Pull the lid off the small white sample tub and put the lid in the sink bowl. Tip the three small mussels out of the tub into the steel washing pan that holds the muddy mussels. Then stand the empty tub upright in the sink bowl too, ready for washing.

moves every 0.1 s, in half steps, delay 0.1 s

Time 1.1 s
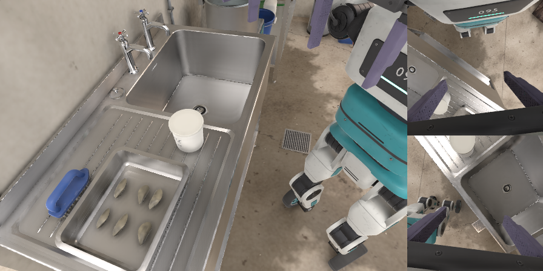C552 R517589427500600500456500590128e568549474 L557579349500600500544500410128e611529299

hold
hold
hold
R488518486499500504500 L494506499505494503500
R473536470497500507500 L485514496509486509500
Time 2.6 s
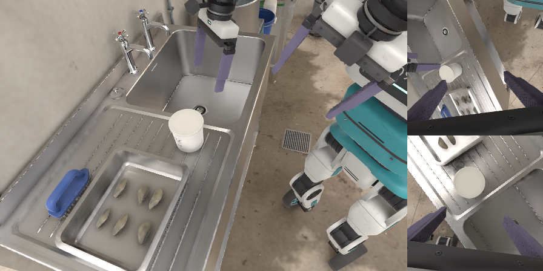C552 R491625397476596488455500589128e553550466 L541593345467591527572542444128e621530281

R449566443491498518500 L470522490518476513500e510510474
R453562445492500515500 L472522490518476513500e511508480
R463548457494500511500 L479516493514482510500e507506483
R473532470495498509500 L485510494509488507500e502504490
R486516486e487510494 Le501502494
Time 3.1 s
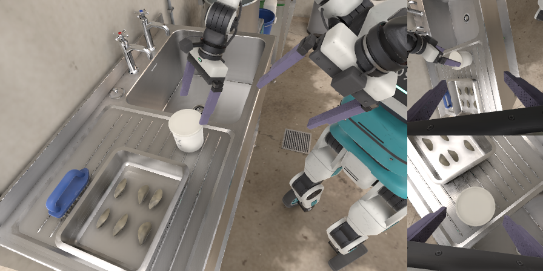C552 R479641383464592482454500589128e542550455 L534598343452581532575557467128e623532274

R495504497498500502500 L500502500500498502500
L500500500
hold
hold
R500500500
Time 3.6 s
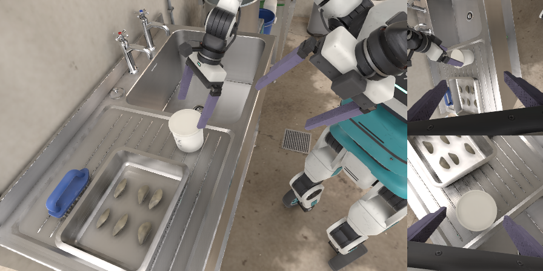C552 R478642382463591481454500589128e540552454 L533598342450580532575559469128e624532273

R496510501
R488526500
R481538497 L500500500
R479542493
R482540491500500500494e475522486
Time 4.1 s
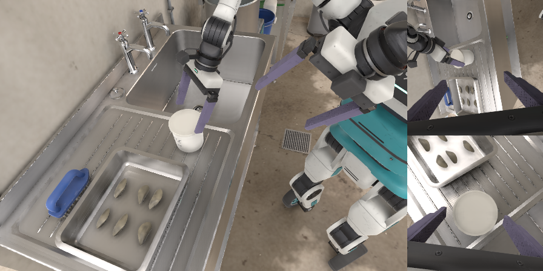C552 R475648381463591481454500589128e537553452 L533599342450580532575559469128e624532273

R485534492
R489524496
R496510499
hold
hold
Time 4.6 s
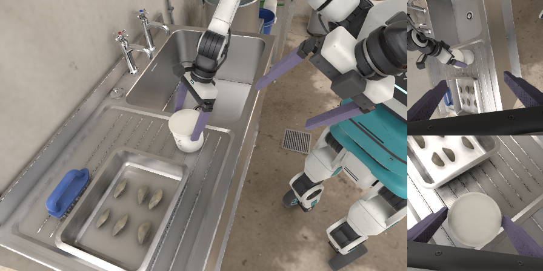C552 R472655380463591481454500589122e533557448 L533599342450580532575559469128e624532273

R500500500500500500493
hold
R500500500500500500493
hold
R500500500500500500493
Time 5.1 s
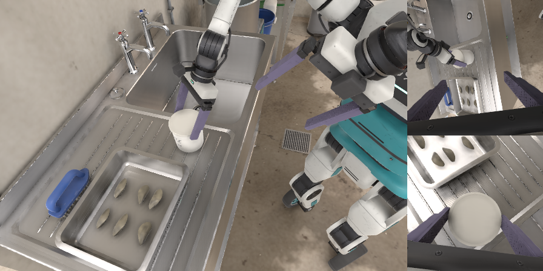C552 R472655380463591481454500589112e533557448 L533599342450580532575559469128e624532273

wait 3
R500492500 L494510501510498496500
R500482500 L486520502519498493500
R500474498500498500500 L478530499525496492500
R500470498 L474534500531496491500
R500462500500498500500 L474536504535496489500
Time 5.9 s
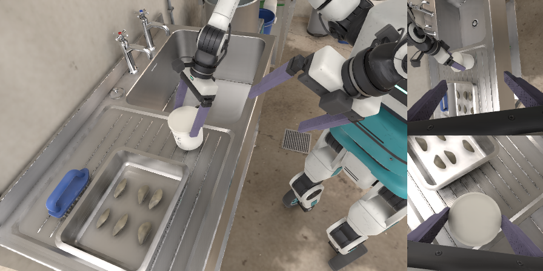C552 R472650380463591481453500589113e534556449 L530604343453577543578559480128e620537268

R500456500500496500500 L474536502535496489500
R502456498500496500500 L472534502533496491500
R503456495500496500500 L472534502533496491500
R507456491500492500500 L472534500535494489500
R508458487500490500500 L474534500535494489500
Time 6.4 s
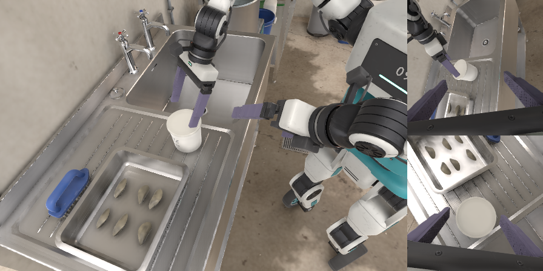C552 R473638379463591479450500587113e537554452 L522613343458564564585553502128e609555256

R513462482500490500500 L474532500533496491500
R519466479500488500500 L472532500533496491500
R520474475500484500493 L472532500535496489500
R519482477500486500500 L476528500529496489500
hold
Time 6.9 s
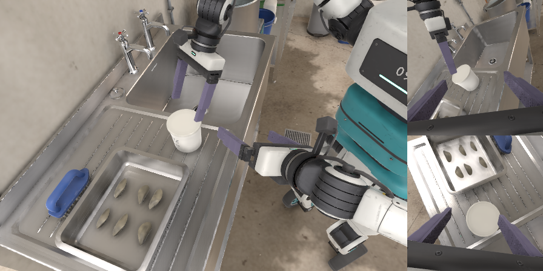C552 R477629374466591475440500580105e539552453 L514623343461545580589540521128e602580247

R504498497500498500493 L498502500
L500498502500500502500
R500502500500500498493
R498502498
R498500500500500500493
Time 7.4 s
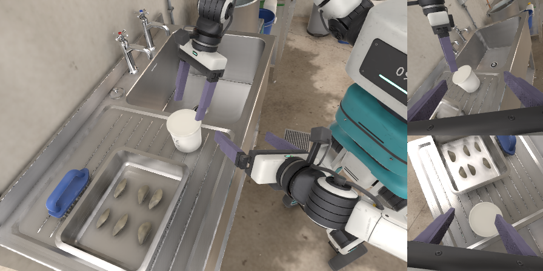C552 R478629373467591474438500579091e539552453 L513623343461542582589539523128e602585247

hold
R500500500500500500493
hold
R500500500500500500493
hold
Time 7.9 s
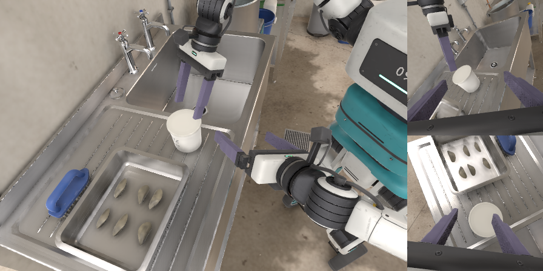C552 R478629373467591474438500579070e539552452 L513623343461542582589539523128e602585247

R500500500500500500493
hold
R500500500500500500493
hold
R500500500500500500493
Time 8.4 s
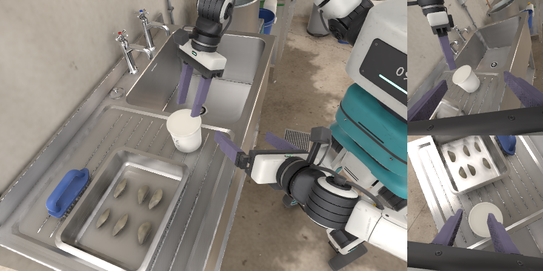C552 R478629373467591474438500579056e539552453 L513623343461542582589539523128e602585247

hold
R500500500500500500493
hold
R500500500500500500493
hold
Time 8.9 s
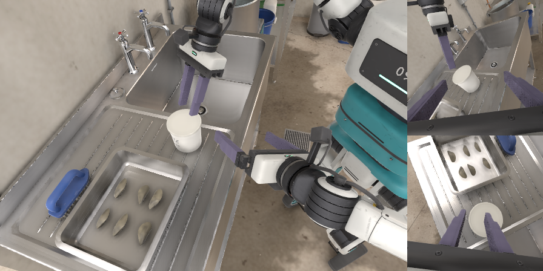C552 R478629373467591474438500579035e539552453 L513623343461542582589539523128e602585247

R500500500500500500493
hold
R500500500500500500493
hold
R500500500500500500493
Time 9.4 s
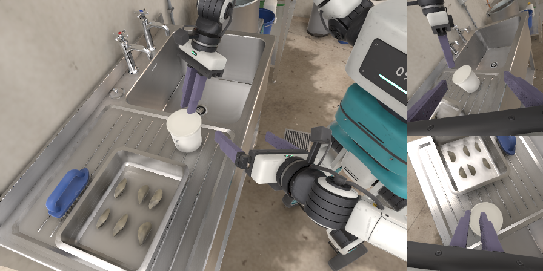C552 R478629373467591474438500579021e539552453 L513623343461542582589539523128e602585247

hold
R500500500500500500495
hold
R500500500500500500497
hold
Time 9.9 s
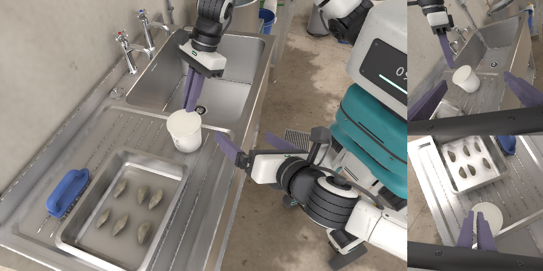C552 R478629373467591474438500579000e539552453 L513623343461542582589539523128e602585247

R500502502500502500540
R498514512500506500540
R496528525500512500540
R495540535500518500540
R494544539500522500540
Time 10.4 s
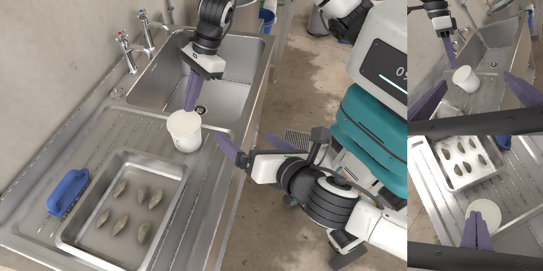C552 R477633376465591476444500583006e539553454 L513623343461542582589539523128e602585247

R495536533500518500540
R498526525500512500540
R498514512500506500540
R499504504500502500540
R500500500500500500530
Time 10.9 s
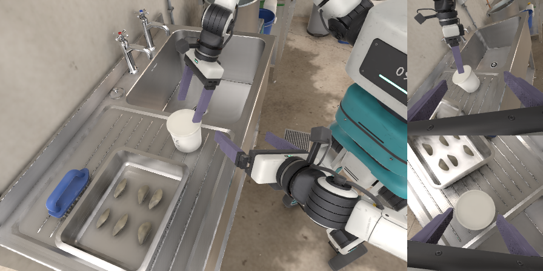C552 R476640383463591480454501589108e540554456 L513623343461542582589539523128e602585247

R500500500
hold
hold
R493520495
R484540490
R480548489
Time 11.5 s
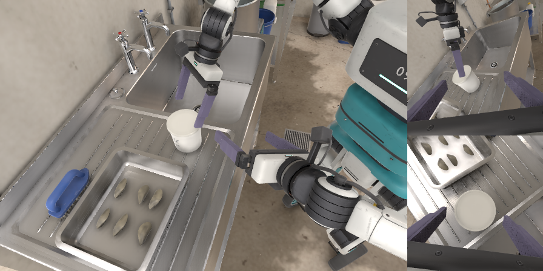C552 R475643382463591480454501589128e539554455 L514623343461542582589539523128e602585247

R480546491500500502494
R483540493
R487532494
R491518495500500500500
hold
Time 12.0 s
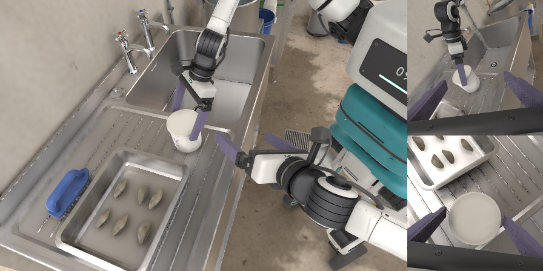C552 R471654380463591481454500589128e533557448 L513623343461542582589539523128e602585247

hold
R502500500500500500493
hold
R500500500500500500493
hold
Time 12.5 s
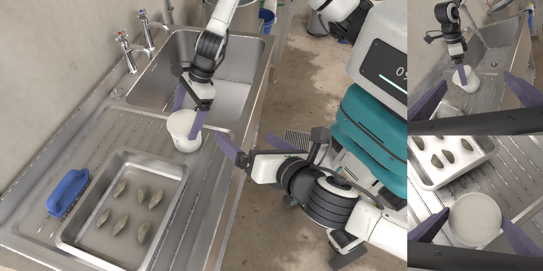C552 R471655380463591481454500589112e533557448 L513623343461542582589539523128e602585247

R500500500500500500493
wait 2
R500478500500498500500 L494508499508498497500
R500452500 L486516498517498495500
R502428498500494500500 L477522497525498492500
R505416493500490500500 L473526498529496491500
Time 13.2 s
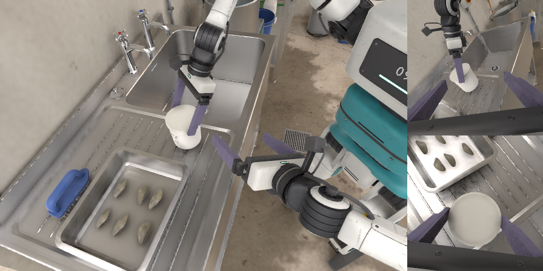C552 R471648380463591480453500588112e534556449 L511626343461536585590534527128e601590246

R515416481500486500500 L473530498531496491500
R527424465500480500500 L471530496531494489500
R539446451500472500500 L471530494531494489500
R546472442500468500500e493504495 L471528496531496491500
R549494440500470498500e483516493 L471530494531496491500
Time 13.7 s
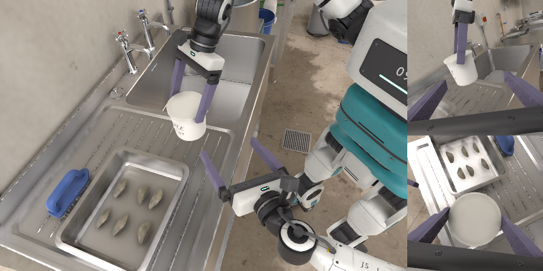C552 R478628371467590473436500577112e539552452 L503634342460514591591515538128e598612250

R548504442500472498500e484512488 L473528494531494491500
R537506454500476500500e488506488 L479522495523496492500
R526504470500484500500e489508494 L487514496516498496500
R512502486498492500500e492510499 L494508499508498497500
R503502495
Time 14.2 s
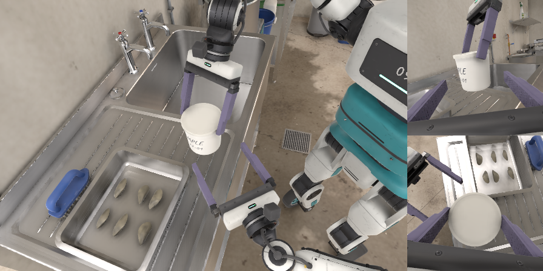C552 R488629359474591467422500562112e535555449 L498640341458497591591500542128e597627257

hold
hold
L489498522
L477498548
L470498565
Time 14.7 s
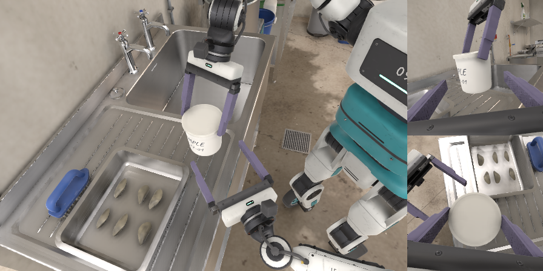C552 R488629359474591467421500562112e535555450 L496640344458497591591500542128e595628259

L467498572
L467496574
L466496570500498500493e462496553
L473498559e469494545
L480500542
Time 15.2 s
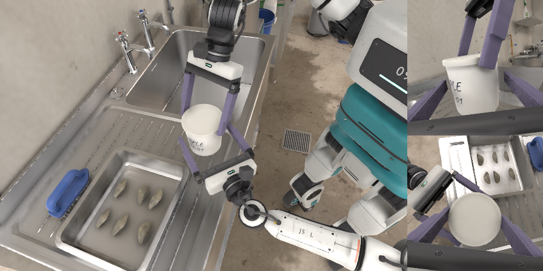C552 R488629359474591467421500562112e535555449 L487639364458496591591500542128e585628272

L491500522500500500493
hold
L500500500500500500493
hold
L500500500500500500493
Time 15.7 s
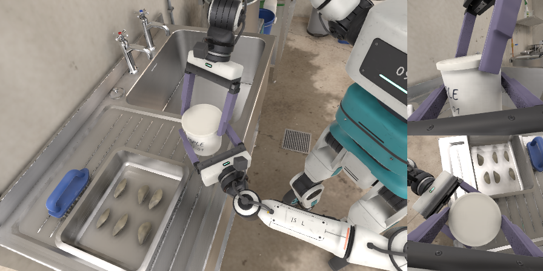C552 R488629359474591467421500562112e535555450 L485639368458496591591500542107e582628278

hold
L502498500500500500493
hold
L500500500
R498500500 L500500500500500500493
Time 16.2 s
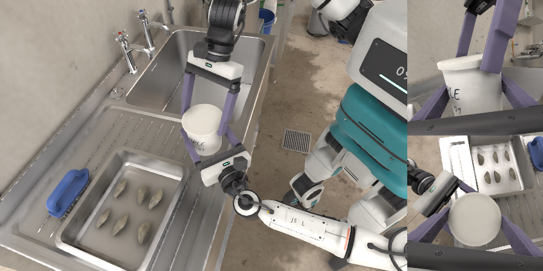C552 R488629359474591467421500562112e535555450 L485639368458497591591500542097e582628277

hold
L502500500500500500493
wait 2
R498488500
R498478500
R498470498
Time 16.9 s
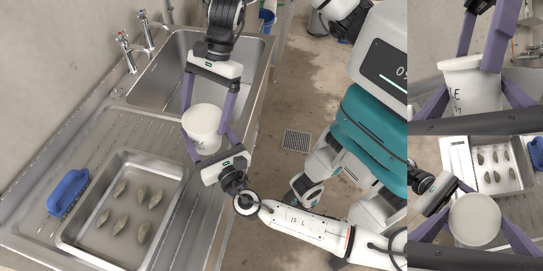C552 R488628359475591467421500562112e535555450 L485638368458496591591499542095e582628277

R500466498
R500462498
R502472502 L500506500500500502500
R500480502
R500484502e498506500
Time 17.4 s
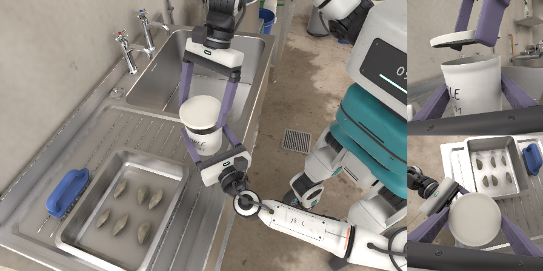C552 R488620359474590466421500562112e536553450 L485639368458496591591500542095e582628278

R500490500e494510501
hold
hold
hold
hold
R503500530501506496500
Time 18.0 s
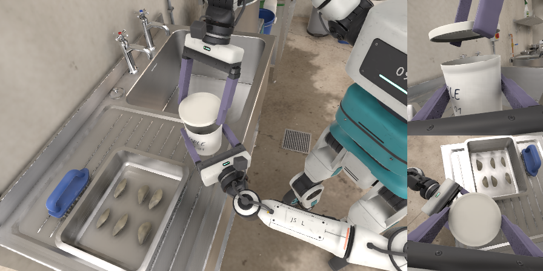C552 R488618359474591467421500562112e536554450 L485639368458497591591500542095e582628277

R505500560501512494500
R507498586501518494500
R510500602505522491500 L500500498
R511504608504524489500 L490500487496494501500
R509510608504526489500 L480498477490488504500
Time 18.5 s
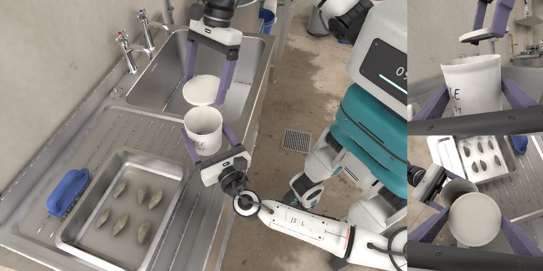C552 R490618379475592472432504573112e541558462 L485639367457497590590500543095e582628277

R509518608506526489500 L473498468485482506500
R509526608506526489500 L465500459483478509500
R508536604506526489500 L460498454483478509500
R508544602504526489500 L460498454481478507500
R509552598504526489500 L460498452481476507500
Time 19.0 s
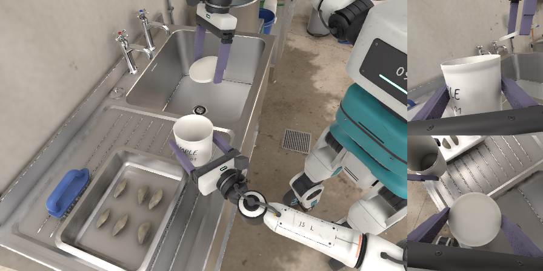C552 R492625408478596480452507587112e550574479 L476638357441506581581514558095e583625272

R509558596506526487500 L462498453481476509500
R508560594506528487500 L462498451483476509500
R508562594506528489500e520612511 L460496452483478509500
R508562594506526489500e525602504 L462498451481478507500
R508562594506526489500e531576503 L462496451481476507500
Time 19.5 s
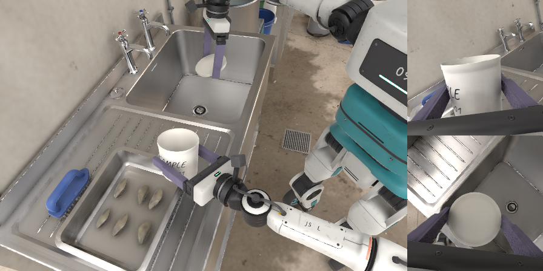C552 R494641434485598487476509597112e556604487 L465638343424514564565531570095e583619268

R510564592506526489500e540548508 L462496451481476507500
R510568590506526489500e545524513 L464496451481476509500
R507572584507524491500e543514514 L464494451481476509500
R508578576505524491500e538514510 L464496451481476507500
R506584566505522491500e534510509 L462496449483476507500
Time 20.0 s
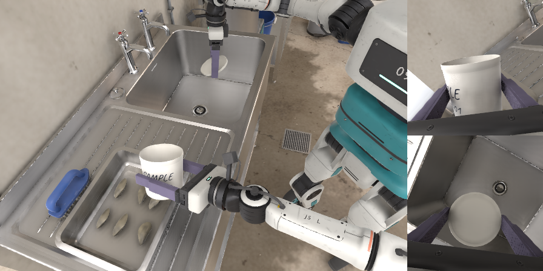C552 R497660457492600494500506600112e566617489 L455636330411517542545548575095e581612268

R505590558505520493500e525506506 L462494449483476509500
R505596546503518493500 L464496451481476509500
R505600534501516494500 L466494451481476507500
R503602522501514496500 L466494449481476507500
R502604514504512497500 L466494449481478507500
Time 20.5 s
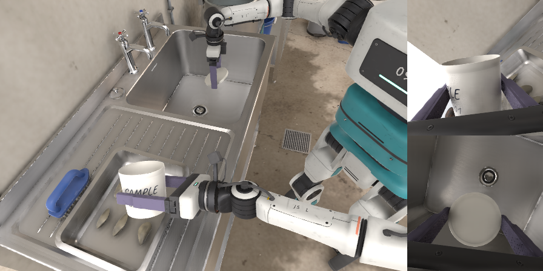C552 R498687470499600497518503598112e572619490 L445635316403515518523564573095e577606273

R501604506502510498500 L466494453483478507500
R500604502500508498500e482516489 L469494456485478508500e485512537
R498604500502508498500e479528483 L476496465487482506500e491516532
R500604500502508498500e482546476 L486498476490488504500e495510523
R502602500500508498500e489558469 L492496487e496502511
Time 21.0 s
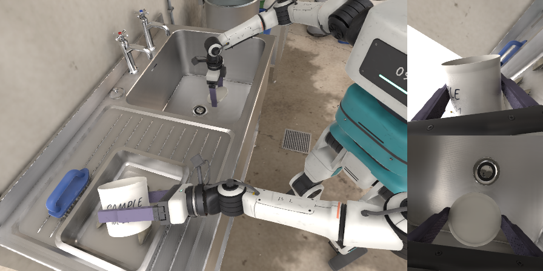C552 R498716472503600499527501596112e567623487 L437633304401510497506576565095e573607282

R504598499500506500500e493562465 Le498500502
R502580500502504500500
R500564498
R500550500
R500540500500500502516
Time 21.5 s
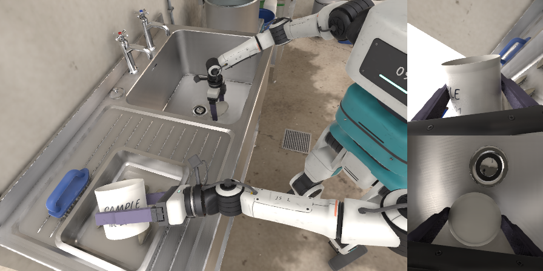C552 R499739471504600498531500595112e564638478 L436633303401509496505576565095e573607284

R500522500
R500508500500500500500
hold
hold
hold
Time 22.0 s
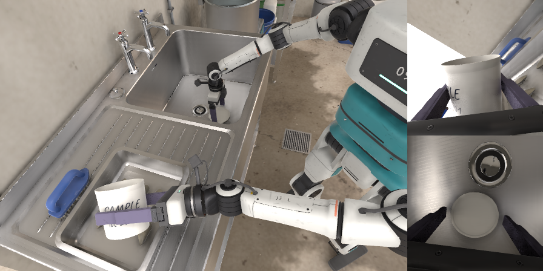C552 R499743471504600499531500595128e563641475 L436633303401509496505576565095e573607284

hold
hold
R500470500 L500500500478502499500
R500440500 L500500500453504499500
R500416500e512450539 L502500500437506498500
